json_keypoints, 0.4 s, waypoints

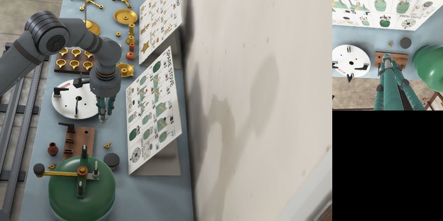R 555 215 179, 2 2 -100, 76 -65 0, 22. Camera 568 -783 1391, 13 64 -76, 99 -3 15
{"arm": {"points": [553.3, 213.2, 298.9, 539.2, 228.8, 178.9, 571.2, 201.6, 178.9]}}

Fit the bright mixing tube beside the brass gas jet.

{"arm": {"points": [536.5, 118.0, 408.8, 525.7, 129.1, 288.9, 548.4, 109.4, 288.7]}}
